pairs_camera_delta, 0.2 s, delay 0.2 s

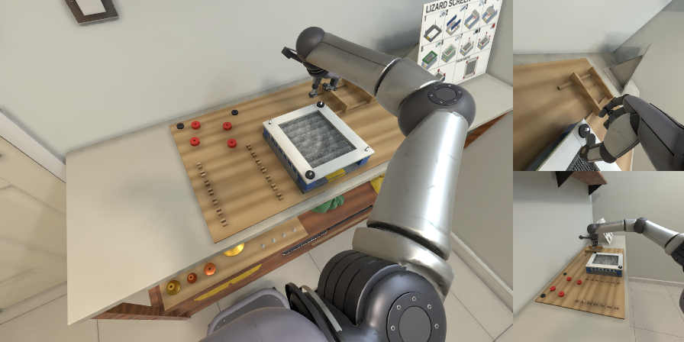R 197 -236 675, 0 56 83, 83 -46 31, 21, tips 14 16 91, 14 63 92, 5 36 62, -8 34 55. Base. Head -27 56. Camera 1416, 0 -56 -83

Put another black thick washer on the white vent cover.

position x=-77 y=-26 z=-22 rotation rx=-0.1 ry=-6.1 rz=-8.8 grip=+1 thumb thumb_x=+0 thumb_y=-1 thumb_z=+0 index index_x=+0 index_y=+0 index_z=+0 middle middle_x=+0 middle_y=+0 middle_z=+0 ring ring_x=+0 ring_y=+0 ring_z=-1 | base forward=+0 left=+0 turn_left=+0.0
